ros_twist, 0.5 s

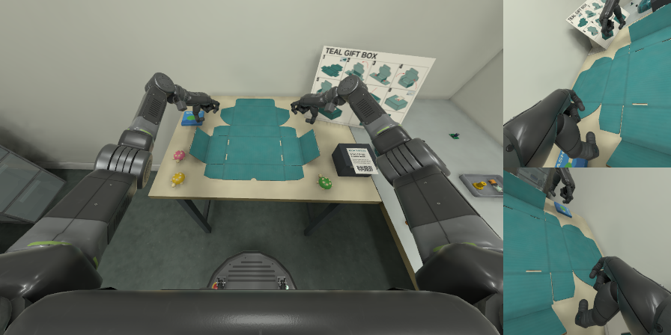R 689 -212 77, 11 13 -99, 62 76 17, 28, tips 16 17 107, 16 77 107, 6 43 74, -10 40 66, -21 39 59. L 695 185 78, 10 -13 -99, -60 78 -17, 28, tips 16 -17 107, 16 -77 107, 6 -44 74, -10 -40 66, -21 -39 60. Base. Head 0 52. Camera 95 0 556, 57 0 -82, 0 -100 0

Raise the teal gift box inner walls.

right_twist: {linear: {x: 0.017, y: 0.004, z: -0.102}, angular: {x: 0.00, y: 0.00, z: -0.15}}
right_gripper: {position: 0.028}
right_thumb: {thumb_x: 0.000, thumb_y: 0.000, thumb_z: 0.000}
right_index: {index_x: 0.000, index_y: 0.000, index_z: 0.000}
right_middle: {middle_x: 0.000, middle_y: 0.000, middle_z: 0.000}
right_ring: {ring_x: 0.000, ring_y: 0.000, ring_z: 0.000}
right_little: {little_x: 0.000, little_y: 0.000, little_z: 0.000}
left_twist: {linear: {x: 0.014, y: 0.002, z: -0.102}, angular: {x: 0.00, y: 0.00, z: 0.16}}
left_gripper: {position: 0.028}
left_thumb: {thumb_x: 0.000, thumb_y: 0.000, thumb_z: 0.000}
left_index: {index_x: 0.000, index_y: 0.000, index_z: 0.000}
left_middle: {middle_x: 0.000, middle_y: 0.000, middle_z: 0.000}
left_ring: {ring_x: 0.000, ring_y: 0.000, ring_z: 0.000}
left_little: {little_x: 0.000, little_y: 0.000, little_z: 0.000}
cmd_vel: {linear: {x: 0.000, y: 0.000}, angular: {z: 0.000}}
head: {pan: 0.00, tilt: 0.00}
